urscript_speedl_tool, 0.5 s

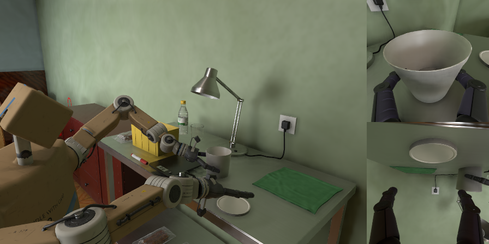R 161 437 761, 70 32 64, -67 0 74, 126, tips 0 -74 146, 0 74 147. L 153 490 1035, 92 35 -15, -16 0 -99, 93, tips 0 57 146, 0 -53 147. Camera 535, 0 28 96, 100 -1 0

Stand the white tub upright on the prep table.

speedl(in_tool([0.000, 0.000, 0.000, 0.00, 0.00, 0.00]), a=5) # right
rq_move(0) # right
set_thumb([0.000, 0.000, 0.000]) # right
set_index([0.000, 0.000, 0.000]) # right
speedl(in_tool([-0.002, 0.000, 0.000, 0.00, 0.00, 0.00]), a=5) # left
rq_move(14) # left
set_thumb([0.000, 0.068, -0.004]) # left
set_index([0.000, -0.081, 0.002]) # left
